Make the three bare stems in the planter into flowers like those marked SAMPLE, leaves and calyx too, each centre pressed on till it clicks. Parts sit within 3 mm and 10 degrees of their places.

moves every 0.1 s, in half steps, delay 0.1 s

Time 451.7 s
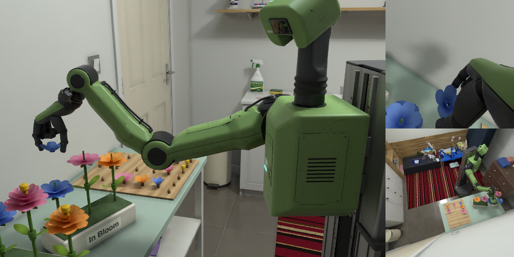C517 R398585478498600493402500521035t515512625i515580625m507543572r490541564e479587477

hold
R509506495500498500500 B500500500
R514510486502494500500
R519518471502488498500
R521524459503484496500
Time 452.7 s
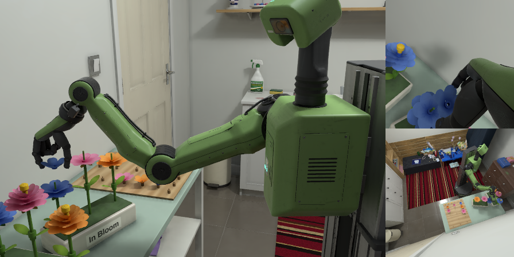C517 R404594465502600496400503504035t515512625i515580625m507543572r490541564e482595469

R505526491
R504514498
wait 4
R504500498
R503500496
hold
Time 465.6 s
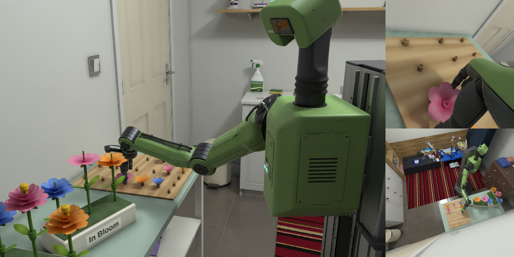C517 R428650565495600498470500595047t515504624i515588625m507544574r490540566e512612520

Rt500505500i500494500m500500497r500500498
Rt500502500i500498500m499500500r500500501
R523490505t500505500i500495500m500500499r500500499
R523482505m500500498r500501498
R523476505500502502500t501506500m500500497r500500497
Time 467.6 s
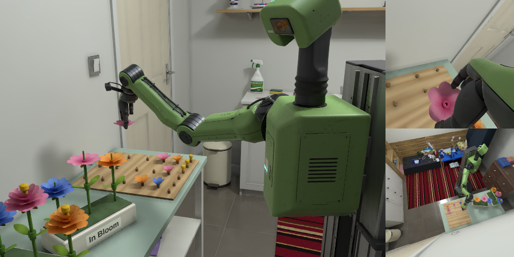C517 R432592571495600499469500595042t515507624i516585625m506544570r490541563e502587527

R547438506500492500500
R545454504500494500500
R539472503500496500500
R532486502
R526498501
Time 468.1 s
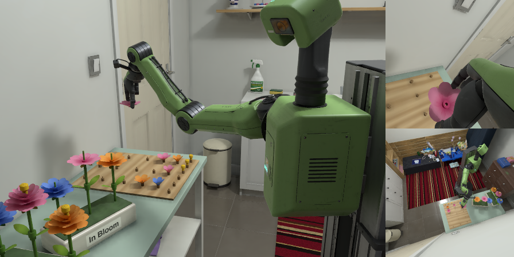C517 R439574573495600498463500593042t515507624i515585625m506544569r490542561e502577530

hold
hold
hold
B498500504
B493500513
B484500528
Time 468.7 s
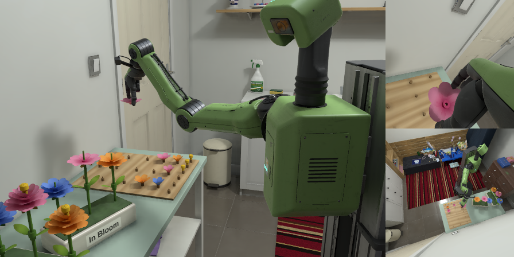C517 R439573573495600498463500593042t515507624i515585625m506544569r490542561e502577529

R522512497500498500500 B475499544
R520506479 B467498559
B462498567
B459497573
R511484472 B457497578
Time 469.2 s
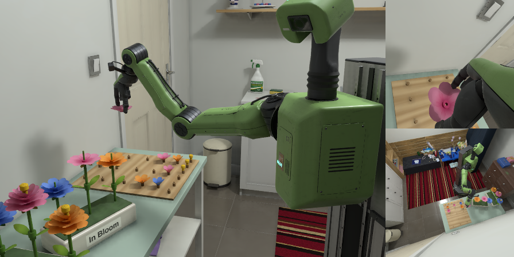C517 R432577554496600496448502586042t515507624i515585625m506544569r490542561e500580517

B457497579
B456497575
B459497570
B465498562
B472499550
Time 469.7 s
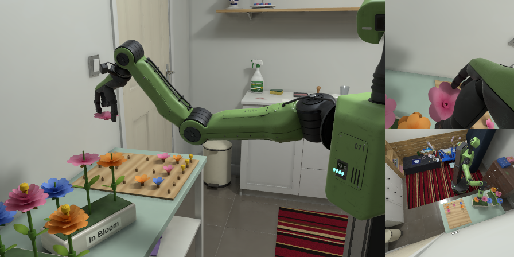C517 R428574507496600496426500567042t515507624i515585625m506544569r490542561e501579492

R505496495500500502500 B479499538
B487499525
R500504504
R495512511t502505500
hold
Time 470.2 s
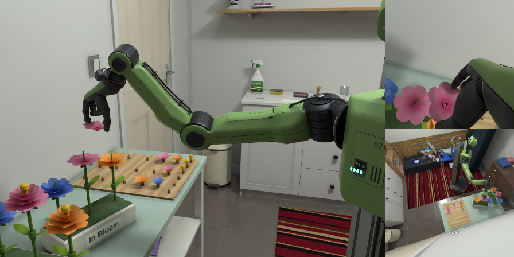C517 R428573492496600496420500559042t515507624i515585625m506544569r490542561e502578487

hold
hold
hold
R498512500500500500500t499505500
hold
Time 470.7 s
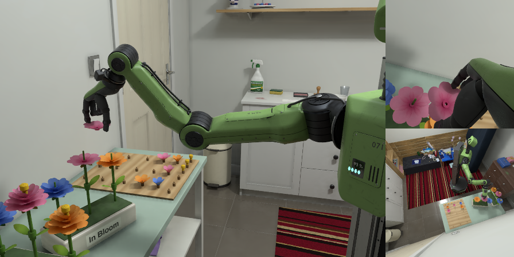C517 R428573493497600496420500560042t516507624i515585625m506544569r490542561e502578487

hold
hold
R497506492500496500500
R488510483500492500500
R476520469498488500500
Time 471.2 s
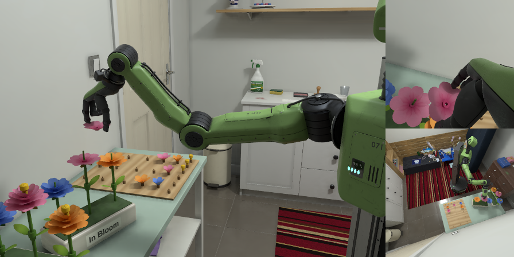C517 R427573492497600496419500558042t515508624i515585625m506544569r490542561e502577486

R467530458498486500500
R467540458498488500500
R471546465500492500500
R483546480500498500500
R495536493500504500500
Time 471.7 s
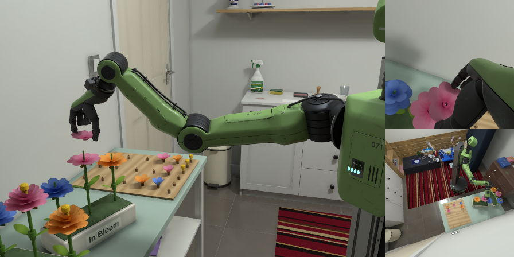C517 R421579484497600494414501551042t515508624i515585625m506544569r490542561e501578481

R500524500
hold
hold
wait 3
R498512500
R496516500
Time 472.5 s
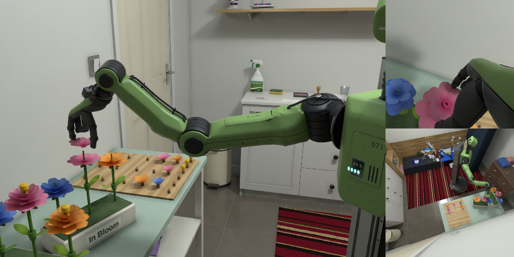C517 R420583483497600494415501552042t515508624i515585625m506544569r490542561e501580480

hold
R498514498
hold
hold
hold
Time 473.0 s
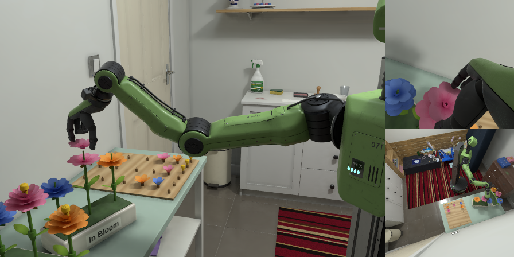C517 R419584483497600494415501552042t515508624i515585625m506544569r490542561e501580480

R500514502500502500500
R500520502500504500500
R498522502
R498520502500502500500
R500516502500502500500
R500516502
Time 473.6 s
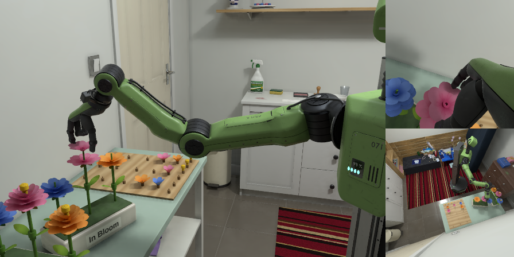C517 R419586484497600494416501554042t515508624i515585625m506544569r490542561e501582481

R500514500500502500500
R500514500
R502512498
hold
hold
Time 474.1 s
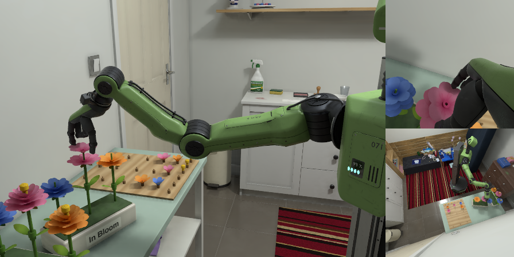C517 R419587484497600494416501555042t515508624i515585625m506544569r490542561e501582481

hold
R500516500500502502500t499506500i500494500m500500499r500500499
R500522500500504502500
R500528502498506500500m500500498
R500530502498506500500r500500499
R500528500498506500500t501506500
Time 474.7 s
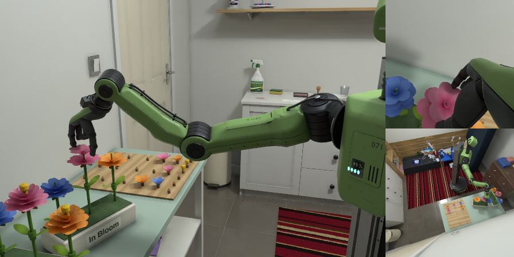C517 R419589484496600494418500557041t514508624i515585625m506544567r490542560e502584481

R502526500498506500500t501505500i500495500
Rt500502500i500498500
Rt500499500i500501500r500500501
Rt499498500i500502500
R500510500t499497500i500503500
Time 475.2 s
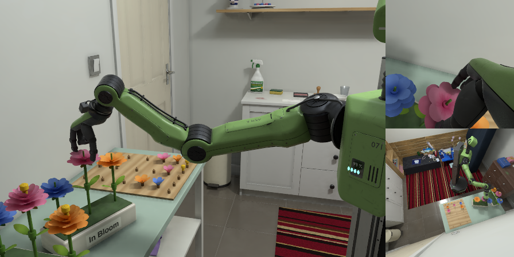C517 R419593484496600493420501560043t515507624i515585625m506544566r490542559e503586481

Rt500496500i500504500
Rt500495500i500506500m500500504r500499503
Rt501497500m500500506r500499504
Rm500500506r500499504
Rm500500504r500500503
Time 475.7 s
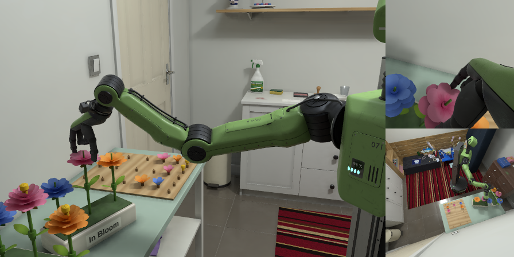C517 R419593484496600493420501560051t515502624i515592625m506543571r490541563e503586481

R500508500r500500502
R500500500500498502500
R500492500500496502500
R502484500500494500500
R502480500500494500500
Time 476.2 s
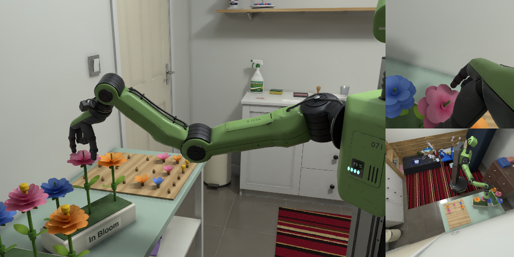C517 R419591484495600493419500559052t515501624i515593625m506543574r490540566e502585481

R500474498500492500500
R500468500500490500500
R500464500500488500500
R500464500500488500500
R500472500500490500500
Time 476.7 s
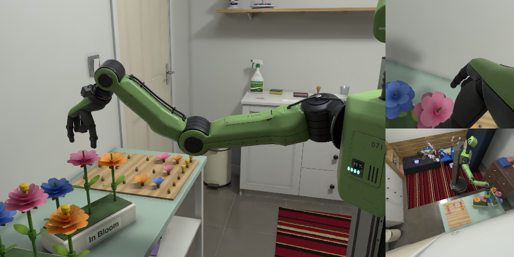C517 R419580484496600493414501552052t515501624i515593625m506543574r490540566e500577480

R502484500500494500500
R502496500
hold
R500510498500500500500
hold
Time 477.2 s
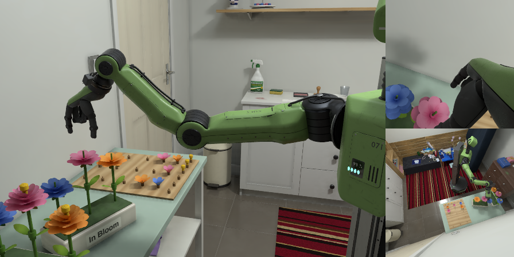C517 R419576484497600493412501548052t515501624i515593625m506543574r490540566e500574480

R500510500
hold
B500500498
B500500491
B500500482
B500500471
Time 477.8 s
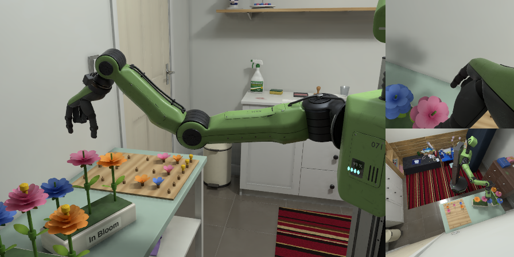C517 R420576485497600493413501549052t515501624i515593625m506543574r490540566e500575481

B500500462
R500510502 B500500453
R500508502 B500500445
R500508502 B500500438
B500500431
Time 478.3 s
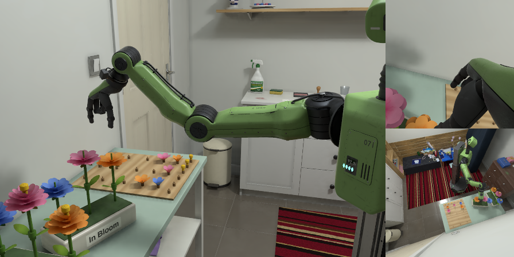C517 R430576518496600493422501563052t515501624i515593625m506543574r490540566e510574502

R502510502 B500500426
B500500420
B499500417
B499500415
R502508500 B499500413
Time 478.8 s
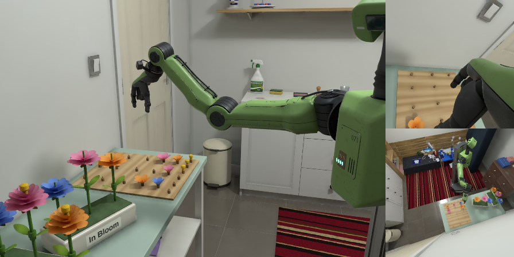C517 R458576567494600495442501582052t515501624i515593625m506543574r490540566e532574531

B499500413
R500510500 B499500414
B499500416
B499499420
B499499425
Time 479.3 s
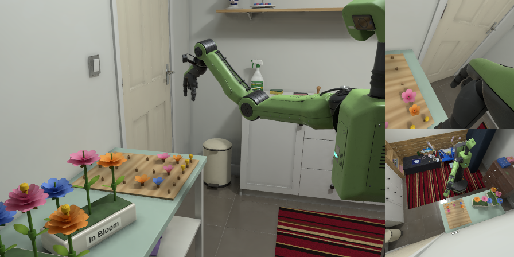C517 R504576610493600497469501595052t515501624i515593625m506543574r490540566e563574553

B499499430
B499499436
R498510498 B500499444
B500499453
R498510496 B499499462
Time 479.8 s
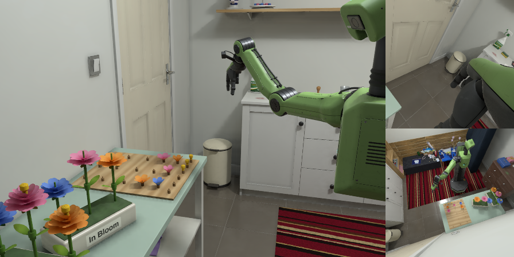C517 R546576632492600499492501600052t515501624i515593625m506543574r490540566e588574563

R498510496 B499499471
B499499480
R498510498 B500499490
B502499502
B509499517
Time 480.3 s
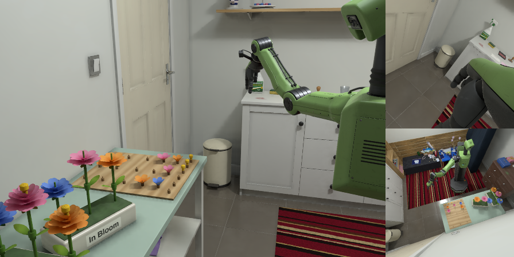C517 R561576637492600499500501600052t515501624i515593625m506543574r490540566e596574564

B518500536
R492512499 B527501555
B534502571
R490512497 B539503580
B542503586
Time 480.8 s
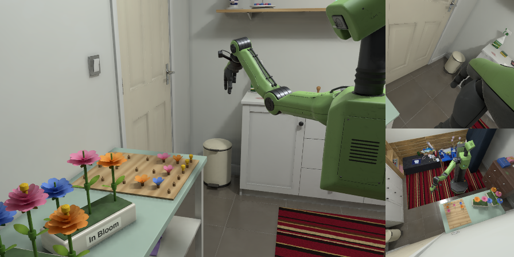C517 R530576633491600498489501599052t515501624i515593625m506543574r490540566e573574565

B543504586
R500510498 B542504583
B537504574
B532503563
R529476476 B523502548
